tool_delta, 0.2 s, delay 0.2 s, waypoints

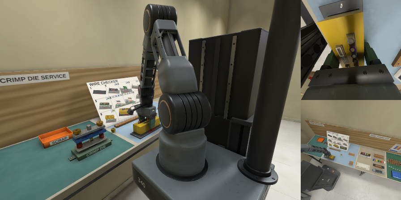R -30 326 706, 0 100 0, -74 0 67, 65. Base. Camera 366, -1 26 97, 100 3 0

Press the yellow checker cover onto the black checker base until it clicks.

R500500497500501501503 B501500500
